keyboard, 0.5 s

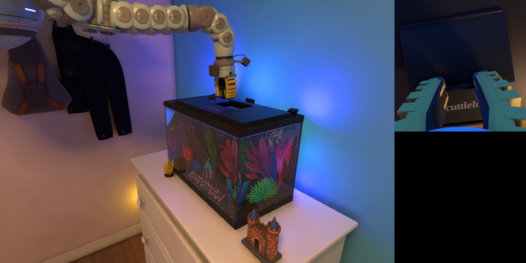R 98 139 809, 6 100 3, 52 0 -86, 30. Camera 482, -1 32 95, 100 2 0

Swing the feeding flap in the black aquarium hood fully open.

> d10 r20 w6 z10
